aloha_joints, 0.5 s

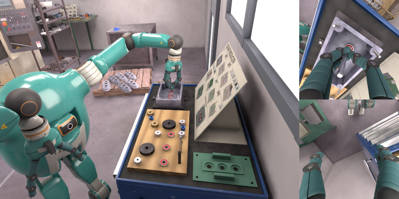R joints 109 68 -55 122 114 -103 -6, 367 -150 1073, 0 0 -100, 0 100 0, 126, tips 0 -75 146, 12 74 147, -12 74 147. L joints 129 121 -106 101 -74 98 61, 330 538 1015, -8 -6 -99, 56 82 -10, 0, tips 0 5 145, 12 -4 146, -12 -5 146. Torso joints 437. Base. Camera 842 -281 1534, -54 66 -52, 80 59 -8
[2.258, 2.112, -1.858, 1.770, -1.286, 1.715, 1.060, 0.00, 0.000, 0.005, 0.145, 0.012, -0.004, 0.146, -0.012, -0.005, 0.146, 1.905, 1.184, -0.959, 2.134, 1.985, -1.799, -0.108, 1.00, 0.000, -0.075, 0.146, 0.012, 0.074, 0.147, -0.012, 0.074, 0.147, 0.437, 0.000, 0.000, 0.000]

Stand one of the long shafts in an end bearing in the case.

[2.244, 2.112, -1.870, 1.782, -1.288, 1.686, 1.063, 0.07, 0.000, 0.015, 0.146, 0.012, -0.014, 0.147, -0.012, -0.015, 0.147, 1.905, 1.184, -0.959, 2.134, 1.985, -1.799, -0.108, 1.00, 0.000, -0.075, 0.146, 0.012, 0.074, 0.147, -0.012, 0.074, 0.147, 0.437, 0.000, 0.000, 0.000]
